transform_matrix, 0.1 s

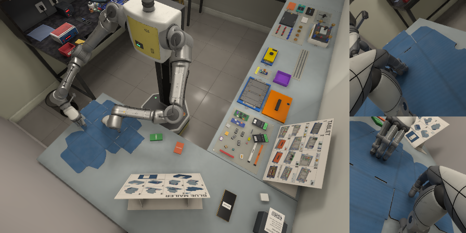R 669 -181 11, 5 20 -98, 21 96 21, 31, tips 14 17 123, 17 80 124, 7 47 81, -11 43 71. L 564 6 16, 2 -4 -100, 4 100 -4, 104, tips 8 12 132, 25 -112 135, 7 -112 135, -11 -113 131. Base. Camera 753 658 1092, -40 -28 -87, -57 82 0
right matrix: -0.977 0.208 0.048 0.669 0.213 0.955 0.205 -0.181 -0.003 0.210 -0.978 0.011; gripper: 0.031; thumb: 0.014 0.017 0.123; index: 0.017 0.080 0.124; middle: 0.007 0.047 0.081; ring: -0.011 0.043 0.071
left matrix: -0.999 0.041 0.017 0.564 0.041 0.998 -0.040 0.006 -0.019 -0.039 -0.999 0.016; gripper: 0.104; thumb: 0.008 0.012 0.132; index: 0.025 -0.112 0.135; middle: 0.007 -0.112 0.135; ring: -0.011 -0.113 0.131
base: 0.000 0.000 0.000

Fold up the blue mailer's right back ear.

right matrix: -0.977 0.207 0.046 0.671 0.212 0.955 0.208 -0.178 -0.001 0.213 -0.977 0.021; gripper: 0.016; thumb: 0.015 0.022 0.122; index: 0.016 0.080 0.124; middle: 0.006 0.047 0.081
left matrix: -0.999 0.040 0.000 0.564 0.040 0.999 -0.016 0.007 -0.001 -0.016 -1.000 -0.003; gripper: 0.093; thumb: 0.010 0.003 0.134; middle: 0.003 -0.117 0.136
